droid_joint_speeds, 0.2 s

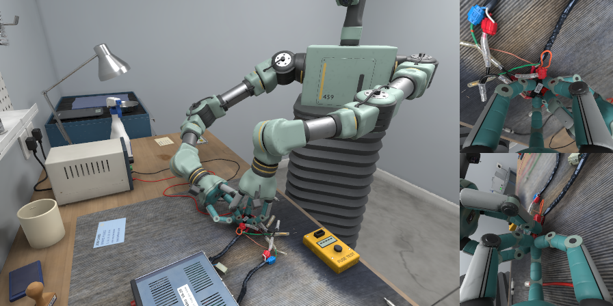R joints 40 54 -55 80 -59 55 -102, 551 -230 31, 34 86 -37, -14 -35 -93, 0, tips 0 -13 133, 5 2 134, -5 2 134. L joints 79 -21 -89 34 -119 86 -21, 558 -209 37, 3 -22 -98, 64 -75 19, 18, tips 0 20 146, 8 -4 145, -20 -11 146. Torso joints 404. Camera 1082 -72 469, -86 -30 -41, -33 94 0

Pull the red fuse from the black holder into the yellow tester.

[-0.01, 0.01, 0.01, 0.00, 0.01, 0.01, -0.01, 0.85, 0.000, 0.000, 0.000, 0.000, 0.000, 0.000, 0.000, 0.000, 0.000, 0.00, 0.00, 0.00, 0.00, 0.00, 0.00, 0.00, 0.85, 0.000, 0.000, 0.000, 0.000, 0.000, 0.000, 0.000, 0.000, 0.000, 0.000]
